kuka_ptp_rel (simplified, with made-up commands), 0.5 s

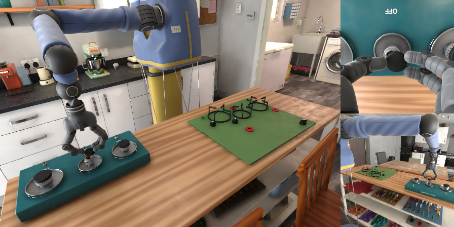R joints 115 82 -130 88 -76 3 11, 588 -809 123, -1 -1 -100, 9 100 -1, 29, tips 0 -29 160, 15 21 161, -15 23 160. Torso joints 828. Base. Camera 1281 -838 584, -76 46 -47, 55 83 -7

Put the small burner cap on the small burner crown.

PTP_REL {A1 -1.48, A2 -0.07, A3 -0.17, A4 -1.03, A5 1.62, A6 0.17, A7 -0.82}
GRIP(14.2)
SET_thumb({thumb_x 0.0, thumb_y -1.0, thumb_z 0.0})
SET_index({index_x 0.0, index_y 1.9, index_z 1.0})
SET_middle({middle_x 0.0, middle_y 0.9, middle_z 0.4})
